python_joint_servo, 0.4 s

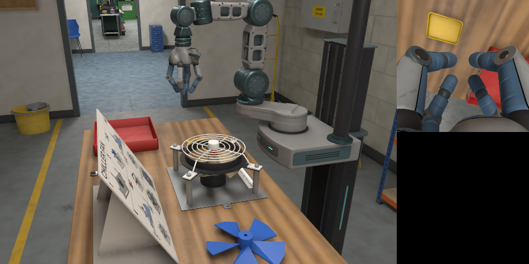R joints 44 -46 -10 108 -7 82 35, 457 -95 247, 0 2 -100, 89 -45 -1, 31, tips 0 -25 157, 25 0 157, 0 25 157, -25 0 157. Torso joints 588. Base. Camera 723 1159 597, -23 -90 -38, -97 25 -1
arm.servo_j([0.768, -0.795, -0.170, 1.888, -0.116, 1.425, 0.605])
arm.gripper.move(0.031)
arm.move_thumb(0.000, -0.025, 0.157)
arm.move_index(0.025, 0.000, 0.157)
arm.move_middle(0.000, 0.025, 0.157)
arm.move_ring(-0.025, 0.000, 0.157)
torso.move(0.588)
base.move(0.000, 0.000, 0.000)

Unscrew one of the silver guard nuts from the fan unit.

arm.servo_j([0.593, -0.767, -0.110, 1.871, -0.087, 1.383, 1.295])
arm.move_thumb(0.000, -0.025, 0.158)
